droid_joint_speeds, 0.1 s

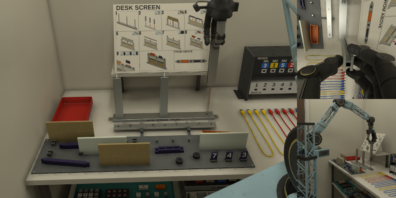R joints 16 32 -10 88 6 56 -2, 745 -289 360, 8 -4 -100, 90 -43 9, 17, tips 0 -18 176, 30 9 176, 0 21 179, -30 10 176. Torso joints 566. Base. Camera -116 449 761, 76 -39 -52, -46 -89 -1

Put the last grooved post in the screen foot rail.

[0.02, 0.18, 0.03, 0.14, 0.04, -0.31, -0.03, 0.99, 0.000, 0.000, 0.000, 0.000, 0.000, 0.000, 0.000, 0.000, 0.000, 0.000, 0.000, 0.000, 0.000, 0.000, 0.000, 0.00]
